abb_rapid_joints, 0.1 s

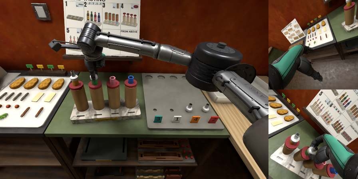R joints 95 23 -86 78 55 -77 67, 640 -58 221, 2 1 -100, 99 -16 2, 22, tips 15 28 124, 24 65 126, 7 65 125, -10 43 56, -22 42 51. L joints 79 99 -66 126 78 -62 32, 431 370 242, 0 0 -100, -100 0 0, 96, tips 15 12 123, 21 -106 124, 4 -106 125, -13 -107 122, -28 -104 102. Torso joints 271. Base. Head -22 33. Camera 125 -32 537, 72 -31 -62, -37 -93 4
T_ROB_R: MoveAbsJ [95.3,23.3,-85.8,78.1,54.8,-76.7,66.9], vmax, fine, tool0;
T_ROB_R: g_MoveTo 22.5;
T_ROB_R: Set_thumb [15.4,27.9,123.9];
T_ROB_R: Set_index [23.8,65.5,125.5];
T_ROB_R: Set_middle [6.6,65.4,124.8];
T_ROB_R: Set_ring [-9.7,42.5,55.8];
T_ROB_R: Set_little [-22.0,41.8,51.1];
T_ROB_L: MoveAbsJ [78.8,98.7,-66.0,126.3,77.6,-62.3,32.3], vmax, fine, tool0;
T_ROB_L: g_MoveTo 96.0;
T_ROB_L: Set_thumb [15.1,12.0,123.1];
T_ROB_L: Set_index [21.1,-105.7,124.2];
T_ROB_L: Set_middle [4.0,-106.2,125.3];
T_ROB_L: Set_ring [-12.5,-106.9,121.5];
T_ROB_L: Set_little [-28.1,-104.4,102.2];
Set_torso [271.1];
Set_base [0.0,0.0,0.0];
Set_head [-21.6,33.2];

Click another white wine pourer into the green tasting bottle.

T_ROB_R: MoveAbsJ [94.4,23.2,-86.1,77.7,54.2,-76.0,67.0], vmax, fine, tool0;
T_ROB_R: g_MoveTo 7.6;
T_ROB_R: Set_thumb [18.4,58.9,111.0];
T_ROB_R: Set_index [20.8,46.3,118.6];
T_ROB_R: Set_middle [5.7,48.6,117.4];
T_ROB_R: Set_ring [-9.8,42.7,55.6];
T_ROB_R: Set_little [-21.5,41.4,51.3];
T_ROB_L: MoveAbsJ [78.7,98.3,-66.0,126.0,77.5,-62.4,32.3], vmax, fine, tool0;
Set_base [-0.1,0.1,0.0];
Set_head [-21.4,33.1];
